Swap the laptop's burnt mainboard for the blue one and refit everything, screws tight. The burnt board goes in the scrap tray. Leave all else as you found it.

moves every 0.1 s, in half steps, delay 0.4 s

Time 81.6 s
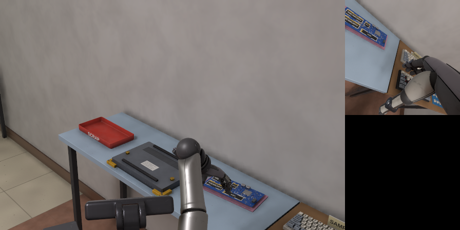C525 R534695531500600500591500541081t513490603i518589604m503590605r489590602e514693458

hold
R500498500
R500492500e500492500
R500484500e500484500
R500474500e501472499
R500464500e501464499
R500454500e501454499
R500446500e499448501
R499438501e494448506
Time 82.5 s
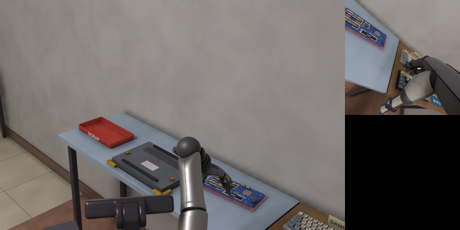C525 R534693531500600500591500541081t513490603i518589604m503590605r489590602e514691458

R499434501e493448510
R500436500e494448508
R500442500e497448503
R500444500e499448501
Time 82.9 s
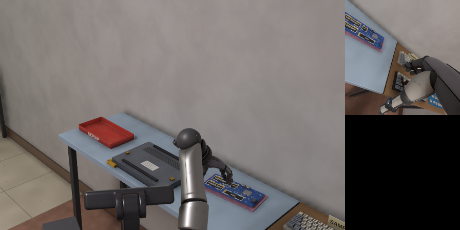C525 R534685531500600500591500541081t513490603i518589604m503590605r489590602e514683458

R500446500e500446500
R499444501e499446501
R500444500e499446501
R500444500e500446500
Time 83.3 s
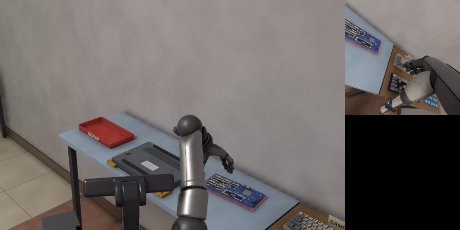C525 R534675531500600500591500541081t513490603i518589604m503590605r489590602e513674459

R500444500e500446500
R500446500e501444499
R500446500e503444497
R500444500e501444499
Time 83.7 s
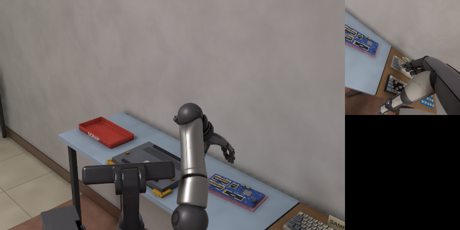C525 R534665531500600500591500541081t513490603i518589604m503590605r489590602e513665459

R500444500e501444499
R500444500e499444501
R497446500e500446500
R499446499e500446500
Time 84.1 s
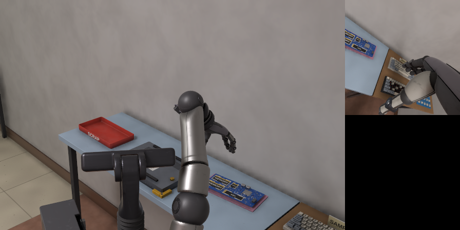C525 R534656531500600500591500541081t513490603i518589604m503590605r489590602e513656459

R499448499e501446499
R500446500e499448501
R500446500e500448500
R499444501e497448503
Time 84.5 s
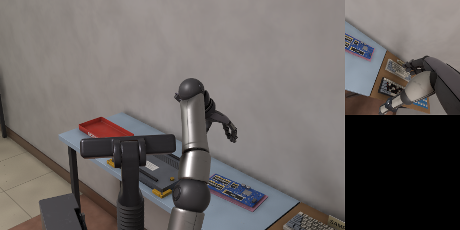C525 R534647531500600500591500541081t513490603i518589604m503590605r489590602e513647459

R500448500e501446499
R500448500e500446500
R500448500e501446499
R500448500e501446499
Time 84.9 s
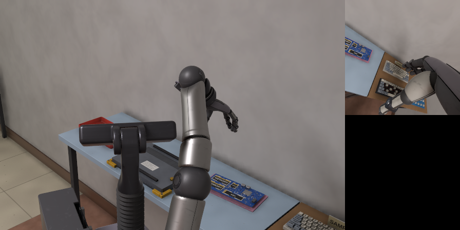C525 R534638531500600500591500541081t513490603i518589604m503590605r489590602e513638459

R500446500e500446500
R500446500e500446500
R500446500e500446500
R499446501e499446501
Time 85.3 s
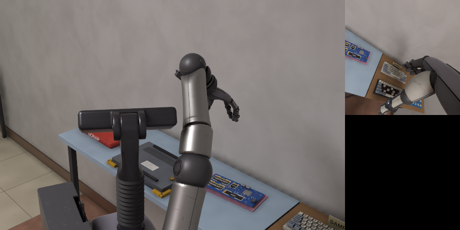C525 R534630531500600500591500541081t513490603i518589604m503590605r489590602e513629459

R499446501e500446500
R500446500e501444499
R500452500e507442493
R500460500e510444487
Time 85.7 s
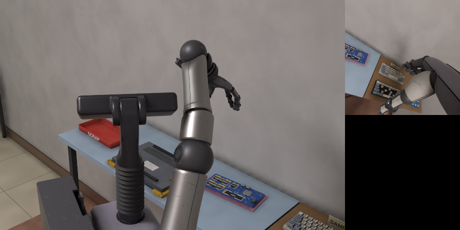C525 R534621531500600500591500541081t513490603i518589604m503590605r489590602e513620459

R500468500e507456490
R499478499e504472496
Re501488499
hold
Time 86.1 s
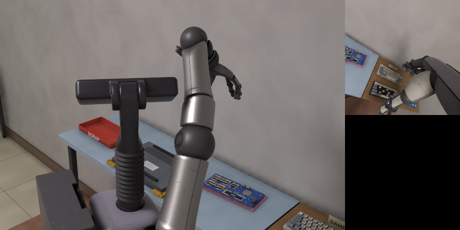C525 R534613531500600500591500541081t513490603i518589604m503590605r489590602e514611458

hold
R500498500
B500504503
B500512507
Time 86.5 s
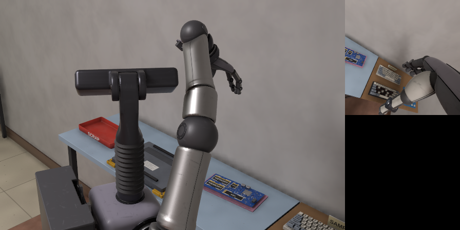C525 R534610531500600500591500541081t513490603i518589604m503590605r489590602e515607458

B500523512
B500532517
B500540522
B500547527
B500554530
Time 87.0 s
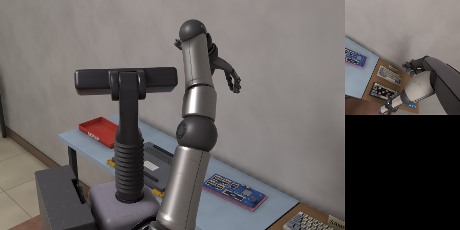C525 R531610535500600501590500543081t513490603i518589604m503590605r489590602e513607463

B500560534
B499565536
B499569539
B499571540
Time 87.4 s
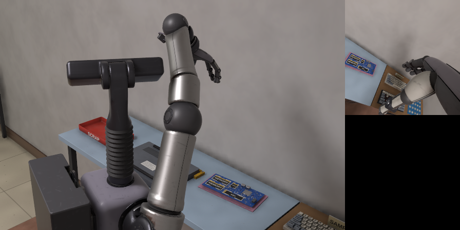C525 R516610558500600500587500550081t513490603i518589604m503590605r489590602e504607483

B499572541
B499573541
B499572540
B499569539
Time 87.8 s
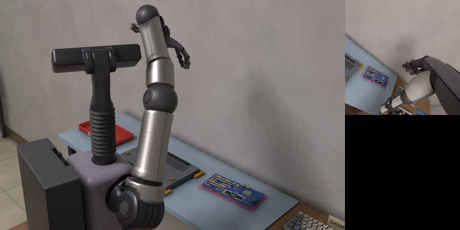C525 R492610589500600500581500559081t513490603i518589604m503590605r489590602e488607513

B499566537
B499561535
B500556531
B500549527
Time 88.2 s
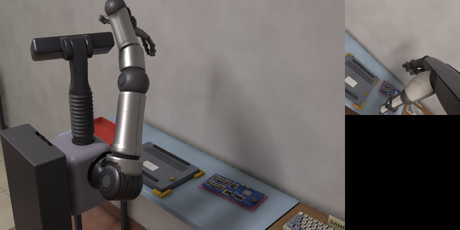C525 R462610618500600500573500568081t513490603i518589604m503590605r489590602e467607542

B500542523
B500533519
B500524514
B500515509
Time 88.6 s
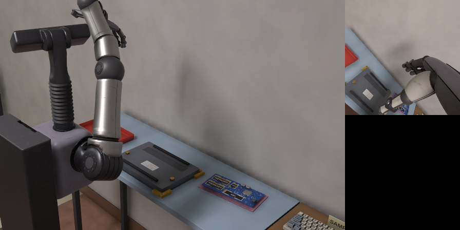C525 R436610639500600500567500574081t513490603i518589604m503590605r489590602e448607563

B500507504
hold
hold
hold
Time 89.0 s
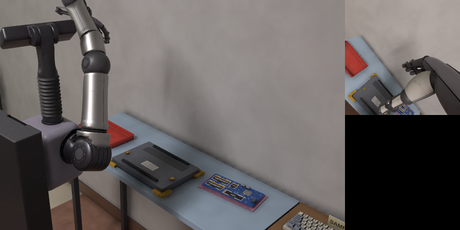C525 R423610647500600500563500577081t513490603i518589604m503590605r489590602e439607572

hold
hold
hold
Ri501500500r500493501
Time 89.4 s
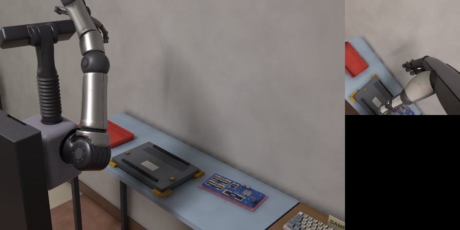C525 R424610647500600500563500577081t513490603i518589604m503590605r489590602e439607572

Rm501500500r500468497
Ri502500500m502500500r501447475
Rr502454458
Rr502477461
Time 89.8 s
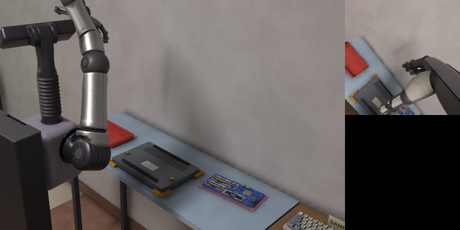C525 R423610647500600500563500577081t513490603i518589604m503590605r489589602e439607572

Rr501495479
Rr501499493
Rr500500495
R503500500
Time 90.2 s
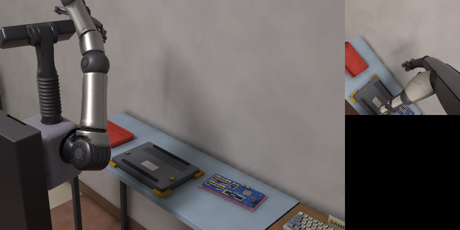C525 R423610647500600500563500577081t513490603i520589604m505590605r491534566e439607572

R514506503500504500500
R535514510500512497500
R564528516500520494500
R596546520500528492500
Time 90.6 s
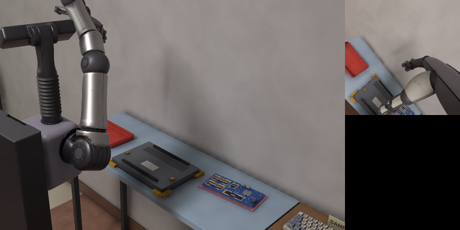C525 R423610647500600500563500577081t513489603i520589604m505590605r492534556e439607572

R626568522499536490500
R654594519497542489500
R675620513494546486500e602522495
R690648501492546483500e613532492
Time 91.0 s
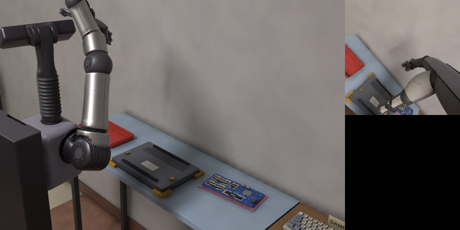C525 R432614649502600500570498571081t513489603i520589604m505590605r492534556e443608572

R694678483489544483500e620542488
R690706459485540484500e620552480
R674728432482536487500e619560473
R651736408483532491500e613566464
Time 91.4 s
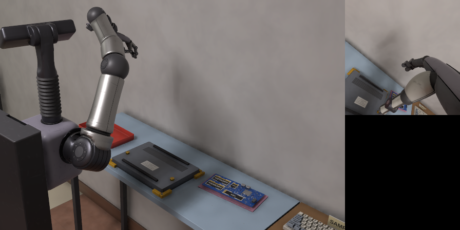C525 R460632652509599496585494552081t513489603i520589604m505590605r492534556e459610572

R625732391493530496500e608568453
R594718379503530500500e598568443
R562702375510528504500
R529682376513524510500
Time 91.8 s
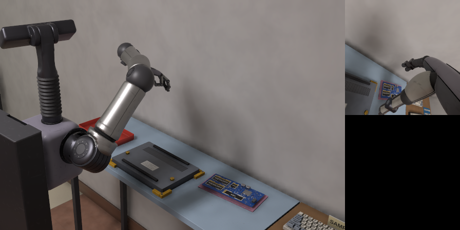C525 R490668643515598484594491532081t513489603i520589604m505590605r492534556e479620568

R506648390517522514500
R492610412523522514500
R486576435524522513500
R485552456520518511500
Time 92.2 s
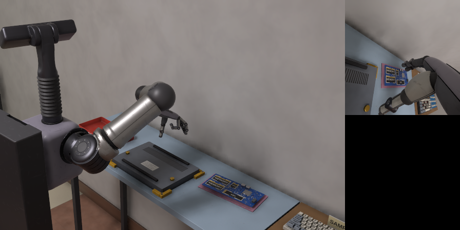C525 R504703623511598485598492516081t513489603i520589604m505590605r492534556e494631558

R487530473514512509500
R492514489
hold
hold
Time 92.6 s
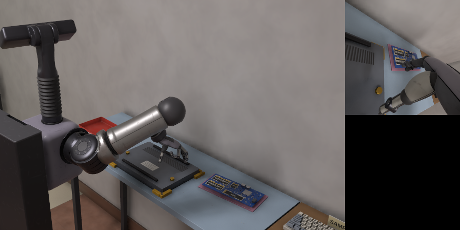C525 R502719610502600497600498504081t513489603i520589604m505590605r492534556e500637550

hold
hold
hold
hold
R497496500
